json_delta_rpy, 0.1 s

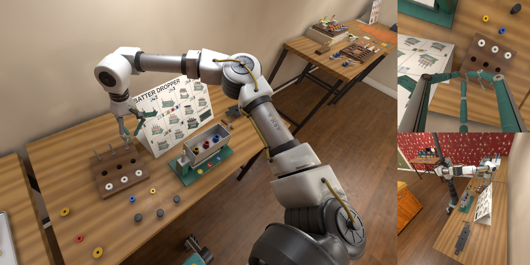R 632 -58 1012, -1 0 -100, 23 97 -1, 20, tips 0 -16 199, 14 8 199, -14 8 199. Base. Camera 159 73 1627, 41 -48 -78, -63 -77 13

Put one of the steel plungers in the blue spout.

{"arm": {"position": {"x": 4.4, "y": 4.2, "z": -2.5}, "rotation": {"roll": -0.2, "pitch": -0.1, "yaw": -0.3}, "grip": 0.12}}
